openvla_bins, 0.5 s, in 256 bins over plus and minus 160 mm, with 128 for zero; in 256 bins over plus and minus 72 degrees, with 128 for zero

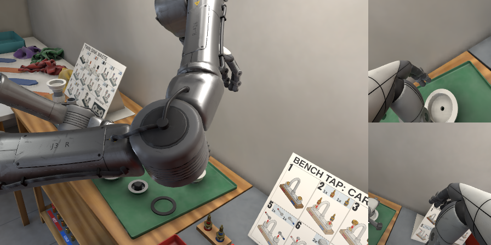R 63 -89 842, -5 86 51, 88 -20 42, 104, tips 9 -10 133, 25 112 135, 7 113 135, -11 113 131. L 42 149 1230, -4 85 52, -70 35 -63, 96, tips 10 5 134, 25 -107 135, 7 -107 135, -11 -43 71. Base. Camera 843, 5 -86 -51

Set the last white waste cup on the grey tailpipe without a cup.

128 128 128 128 128 128 255 128 128 128 128 128 128 128 128 128 128 128 128 127 150 142 128 128 128 235 128 128 128 128 128 128 128 128 128 128 128 128 128 128 128
